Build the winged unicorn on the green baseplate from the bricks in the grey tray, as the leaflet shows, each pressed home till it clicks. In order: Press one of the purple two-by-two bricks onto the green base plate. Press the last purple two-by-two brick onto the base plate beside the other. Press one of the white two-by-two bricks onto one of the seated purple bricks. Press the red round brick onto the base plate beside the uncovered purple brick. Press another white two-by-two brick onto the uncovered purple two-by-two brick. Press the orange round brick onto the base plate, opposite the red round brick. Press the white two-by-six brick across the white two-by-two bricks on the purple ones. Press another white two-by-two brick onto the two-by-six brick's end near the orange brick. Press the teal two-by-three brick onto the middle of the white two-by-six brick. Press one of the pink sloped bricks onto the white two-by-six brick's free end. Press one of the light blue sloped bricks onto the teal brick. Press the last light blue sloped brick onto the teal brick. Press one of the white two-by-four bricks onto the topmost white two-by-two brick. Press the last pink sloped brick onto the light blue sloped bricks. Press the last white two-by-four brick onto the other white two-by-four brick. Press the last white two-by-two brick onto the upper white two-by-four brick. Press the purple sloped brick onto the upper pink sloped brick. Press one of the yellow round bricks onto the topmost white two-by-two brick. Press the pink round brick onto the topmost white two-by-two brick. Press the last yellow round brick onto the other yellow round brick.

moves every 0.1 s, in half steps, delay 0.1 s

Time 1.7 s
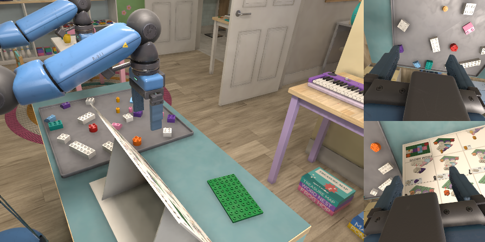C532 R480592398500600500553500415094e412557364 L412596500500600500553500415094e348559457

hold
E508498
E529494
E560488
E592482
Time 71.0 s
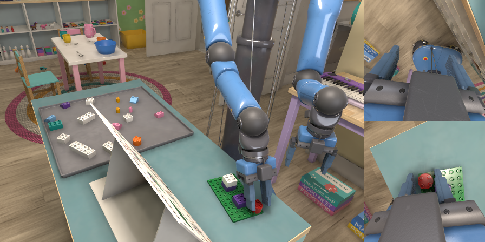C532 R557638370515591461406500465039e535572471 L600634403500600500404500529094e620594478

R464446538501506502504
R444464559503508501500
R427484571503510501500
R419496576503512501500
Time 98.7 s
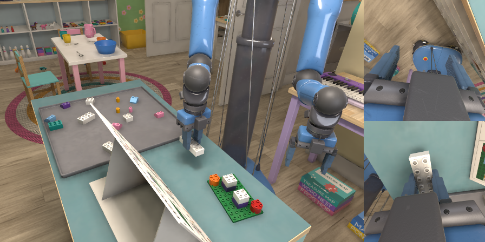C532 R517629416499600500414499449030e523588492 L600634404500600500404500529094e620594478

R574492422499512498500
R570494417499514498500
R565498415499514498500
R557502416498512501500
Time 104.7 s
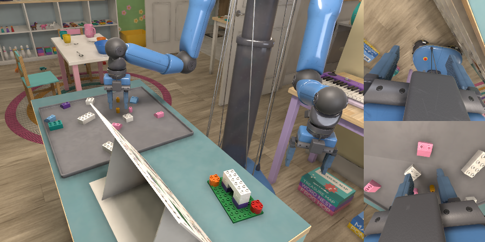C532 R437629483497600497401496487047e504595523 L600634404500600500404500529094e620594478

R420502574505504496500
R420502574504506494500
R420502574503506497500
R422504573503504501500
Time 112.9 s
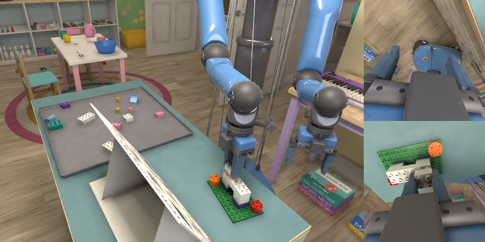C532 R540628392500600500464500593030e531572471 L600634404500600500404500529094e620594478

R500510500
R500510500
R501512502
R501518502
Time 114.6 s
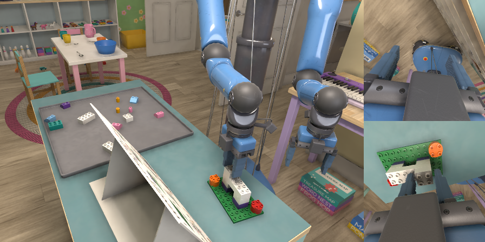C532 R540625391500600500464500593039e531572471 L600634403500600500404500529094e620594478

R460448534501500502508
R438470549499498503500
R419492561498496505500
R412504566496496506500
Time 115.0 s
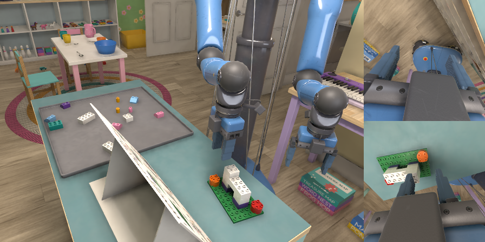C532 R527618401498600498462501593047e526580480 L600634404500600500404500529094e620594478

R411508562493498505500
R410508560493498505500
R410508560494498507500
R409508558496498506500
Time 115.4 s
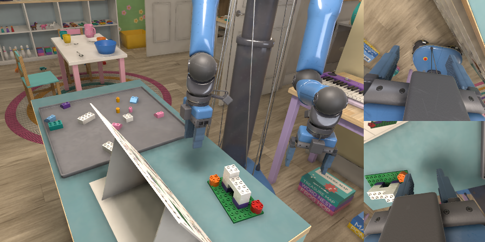C532 R507620415494600493461504592047e519588494 L600634404500600500404500529094e620594478

R409510557498496505500
R408510555500496506500
R407508553502498506500
R407506553504498505500
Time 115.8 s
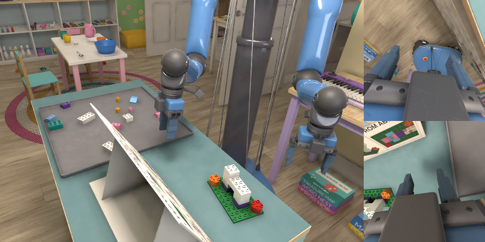C532 R487622427491599492458503591047e514592503 L600634404500600500404500529094e620594478

R406508551506498504500
R406508549503498503500
R405508547502496504500
R402508546500496504500
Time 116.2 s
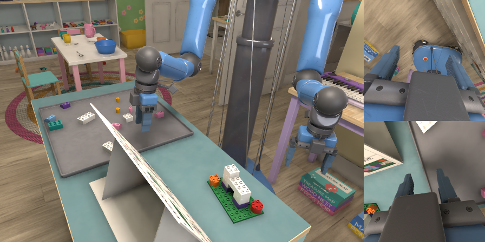C532 R465623438489599494456500590047e509592507 L600634404500600500404500529094e620594478

R401506544498498505500
R402506540498498505500
R401508538498498505500
R400508536498498505500
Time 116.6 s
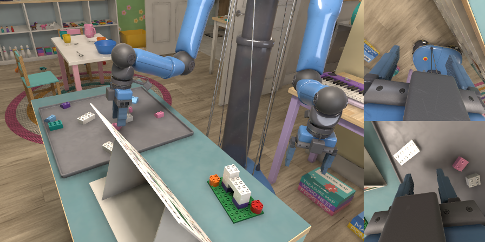C532 R443625448486599492454501589047e502592509 L600634404500600500404500529094e620594478

R400506534498496505500
R400506534500496504500
R397506533498498505500
R398506531498498505500
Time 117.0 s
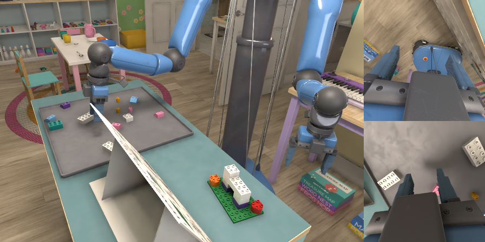C532 R421627456483598490452500588047e492588509 L600634404500600500404500529094e620594478

R397506529498498505500
R396506525498498505500
R397508523498496505500
R402512520498496505500
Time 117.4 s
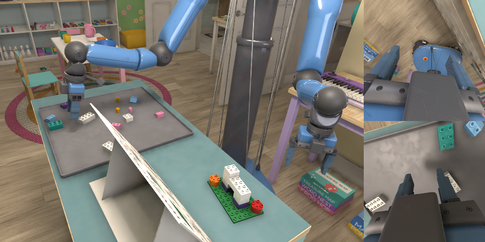C532 R397629462481597488450500586047e478581508 L600634404500600500404500529094e620594478

R412516518498498505500
R434520514
R460522508499500503500
R481514501
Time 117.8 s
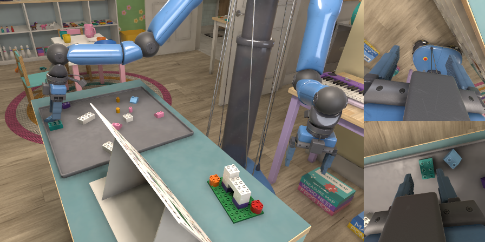C532 R382634465479597487449500586047e467572507 L600634404500600500404500529094e620594478

hold
hold
hold
hold
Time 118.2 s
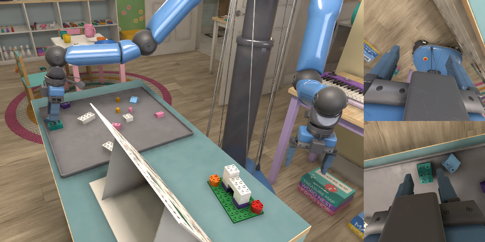C532 R382634465478597487449500586047e467572507 L600634404500600500404500529094e620594478

hold
R500522500
R499544498
R497546499500498500500
R497536499
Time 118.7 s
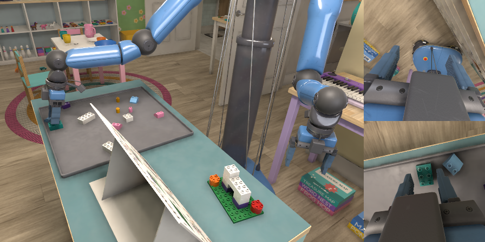C532 R382639465478597487449500586047e466571506 L600634404500600500404500529094e620594478

R500520500
R500504500
hold
R501498502498500501460
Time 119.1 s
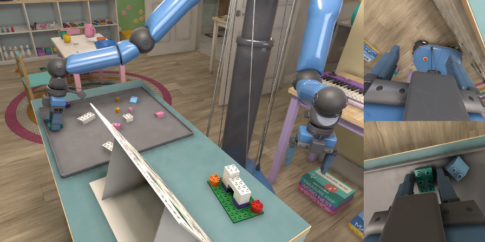C532 R381644465478597487448500586047e464569506 L600634404500600500404500529094e620594478

R501500502500500500460
R500500500500500500460
hold
R500500500500500500465
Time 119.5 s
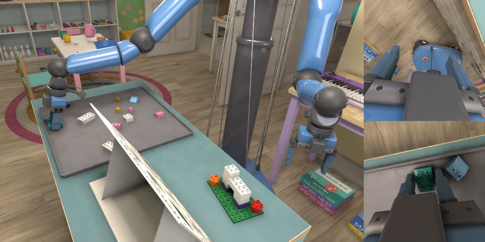C532 R381644465478597487448500585035e465570506 L600634404500600500404500529094e620594478

hold
hold
hold
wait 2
R500476500
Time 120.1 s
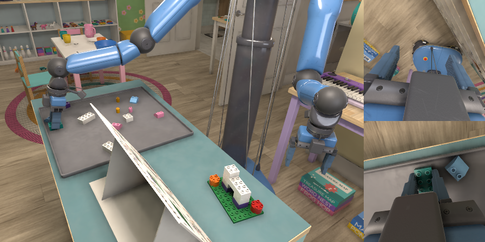C532 R381644465478597486448500585030e465570506 L600634404500600500404500529094e620594478

R506452500
R536448492500492500500
R570456482500482500500
R595468474500478500500
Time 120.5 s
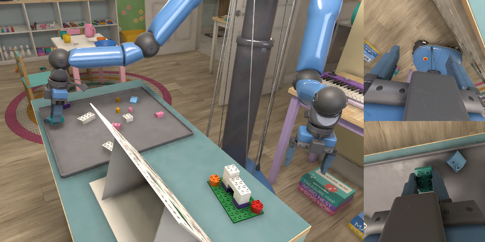C532 R389634463479597485443500582030e473577508 L600634404500600500404500529094e620594478

R605480470500478500500
R608490467500476500500
R607492465501476497500
R606492463501476497500
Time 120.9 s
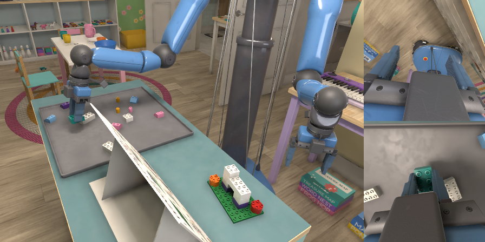C532 R412630456481597482430500571030e488587510 L600634404500600500404500529094e620594478

R606492463500474500500
R607492461500474500500
R604490460499476498500
R604490458499476498500
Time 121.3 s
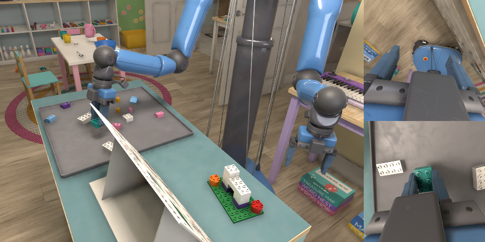C532 R432628448484596479419499558030e498591512 L600634404500600500404500529094e620594478

R603492456499476498500
R600492455500476500500
R600492455500476500500
R600490453499476498500
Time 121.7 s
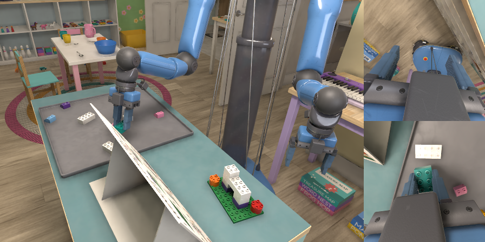C532 R458626437489596476409499540030e509594513 L600634404500600500404500529094e620594478

R599490451499476498500
R597490447500476500500
R597490446500476500500
R597490446499476498500
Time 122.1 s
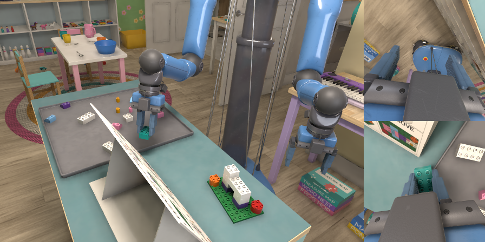C532 R480624426493597475403499523030e514594510 L600634404500600500404500529094e620594478

R596490444499476498500
R593490443499476498500
R593490443500476500500
R592488441500476500500
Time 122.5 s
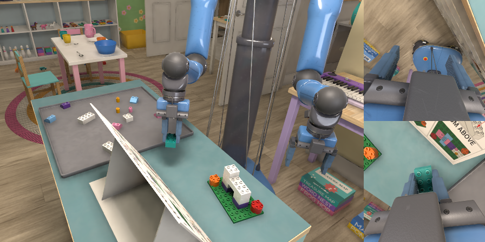C532 R501622413498597474400499505030e517592502 L600634404500600500404500529094e620594478

R592488439499476498500
R589490438499476498500
R588490436500478500500
R588490434500478500500
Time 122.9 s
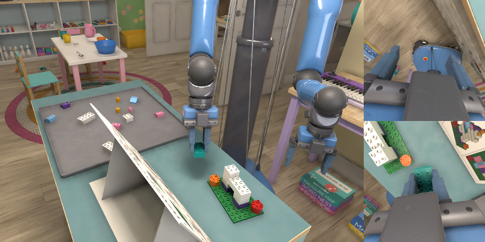C532 R521620399503597475401499487030e522586490 L600634404500600500404500529094e620594478

R586490435499476498500
R582494436499478498500
R575500439500480500500
R555510454498484501500
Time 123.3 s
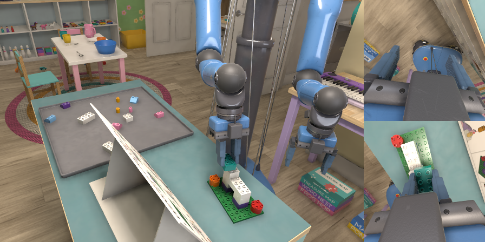C532 R540619385507597476405500470030e529577477 L600634404500600500404500529094e620594478

R534518471497488499500
R514514488
hold
hold
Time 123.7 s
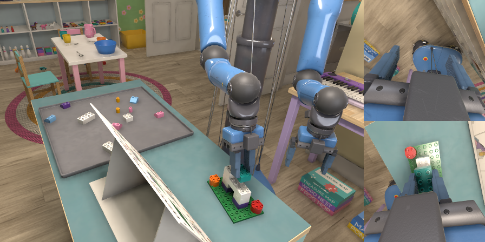C532 R544622380509597476406500465030e531575474 L600635404500600500404500529094e620594478

hold
R500500500
hold
hold
hold
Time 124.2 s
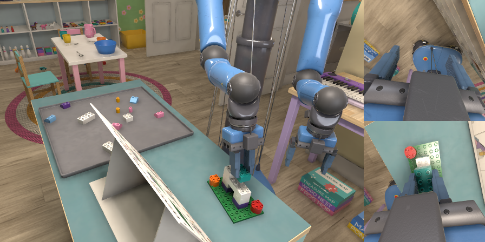C532 R544622381509597476406500465030e531575474 L600634404500600500404500529094e620594478

R501512502500498500500
R501524502
R501524502500498500500
R499520503
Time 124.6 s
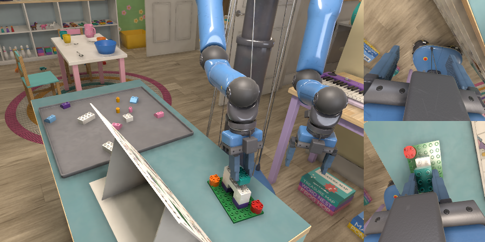C532 R544626381509597476407500464030e530575474 L600634404500600500404500529094e620594478

R499514503
R499510503
R500508500
R500510500
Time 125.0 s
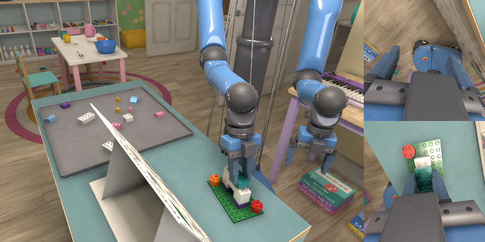C532 R544628381509597476407500464030e530575475 L600634404500600500404500529094e620594478

R500516500
R501524502
R501526502
hold
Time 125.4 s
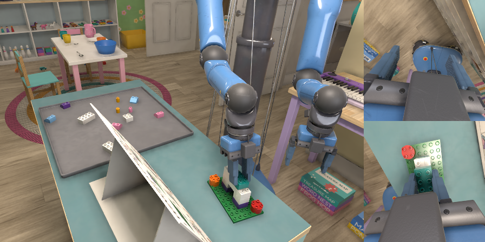C532 R544629381509596475407499464030e530575475 L600634404500600500404500529094e620594478

hold
R500520500505500502500
hold
R501520502501500502500
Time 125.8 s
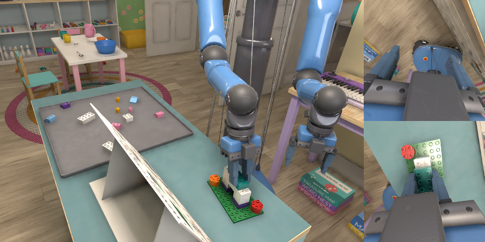C532 R544629381509597476407500464030e530575474 L600634404500600500404500529094e620594479

R499520503499500503500
R499520503497500499500
R499520503498500496500
R499520503501500497500
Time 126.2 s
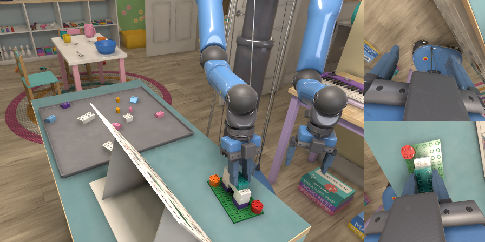C532 R544629381509596474407499464030e530576475 L600634404500600500404500529094e621594478

R499520503506500498500
hold
R499520503503500501500
hold
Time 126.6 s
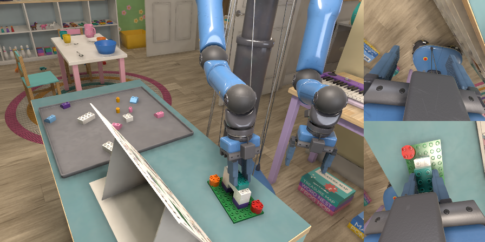C532 R544629381510596475407500464030e530575475 L600634404500600500404500529094e620594478

hold
R499510503
R499502503503500501510
R499500503503500501509
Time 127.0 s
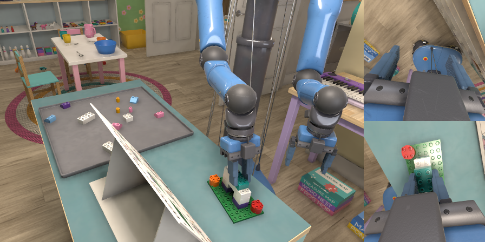C532 R544629381510596475407500464030e530576475 L600635404500600500404500529094e620594478

hold
hold
hold
hold
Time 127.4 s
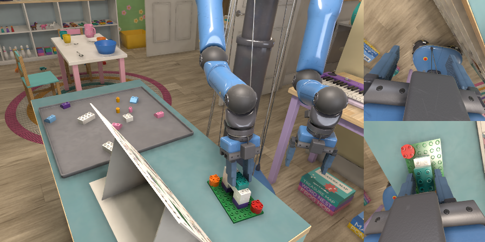C532 R544630381509597476407500464039e530576475 L600634404500600500404500529094e620594478

R502496499
R500476500
R498458501500504500500
R487460510501516502500
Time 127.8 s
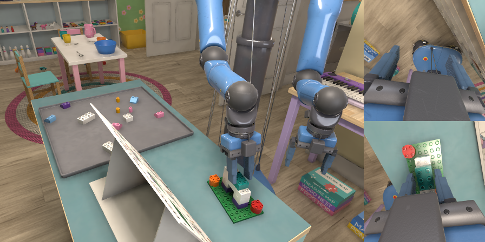C532 R544625381509597476406500465039e530575475 L600634403500600500404500529094e620594478

R476472521503528501508
R466486527503534501500
R463496530503536501500
R461500531502536499500
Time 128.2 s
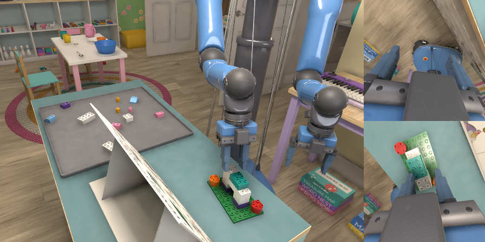C532 R537621387502597476401499489039e529579479 L600634404500600500404500529094e620594478

R461502531504536498500
R463502530504536500500
R465502530503536501500
R463504532502536499500
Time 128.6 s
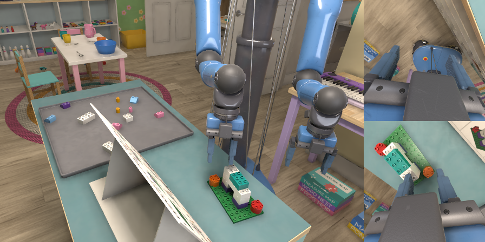C532 R530621393497597478401500513047e527582483 L600634404500600500404500529094e620594478

R462504533502536499500
R463504532504536500500
R463504530504536498500
R463504532502536499500
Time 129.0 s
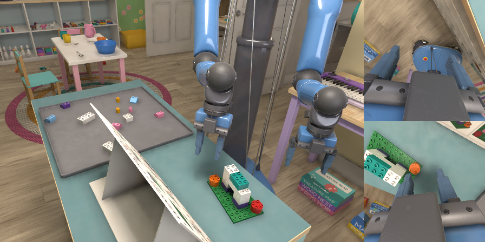C532 R520622401491598482410500544047e525585488 L600634404500600500404500529094e620594478

R465504531502536499500
R463504532504536498500
R463504532502536499500
R463502532502536499500
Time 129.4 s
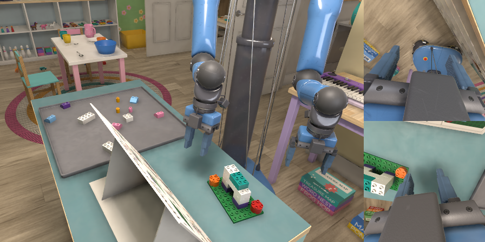C532 R512623408488598486426500567047e522588493 L600634404500600500404500529094e620594478

R463504532504536498500
R465504530502536499500
R465504530501536497500
R465502531501536497500
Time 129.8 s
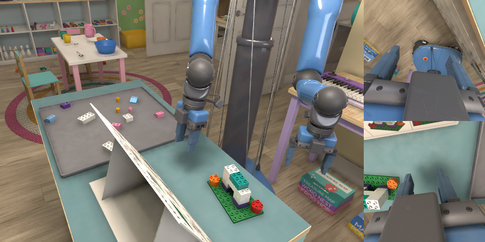C532 R504624415486599491447500585047e520589496 L600634404500600500404500529094e620594478

R464502534502536499500
R465504531501536497500
R465504531501536497500
R465504531501536497500
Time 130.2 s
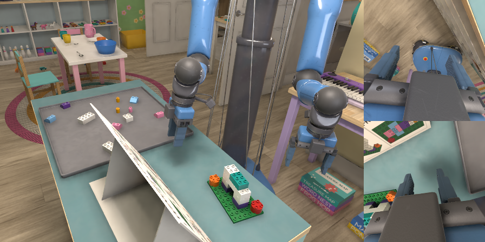C532 R496625422486599496473500596047e518591499 L600634404500600500404500529094e620594478

R465502531499536498500
R465502531497536499500
R465504531497536499500
R465504530496536500500
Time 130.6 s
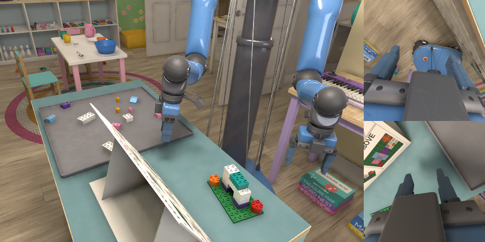C532 R489625429487599498501502600047e516592503 L600634404500600500404500529094e620594478

R465502530493536499500
R465504531495536498500
R465504530497536499500
R465504530499536498500
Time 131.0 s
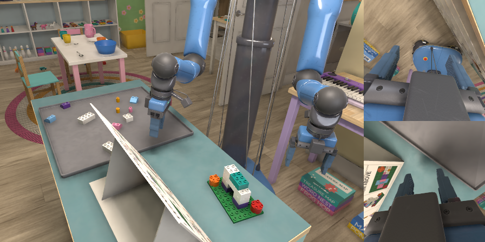C532 R482626435488599498525505597047e515593507 L600634404500600500404500529094e620594478

R465502531498536496500
R467502531498536496500
R467504531498536496500
R465504531498536496500
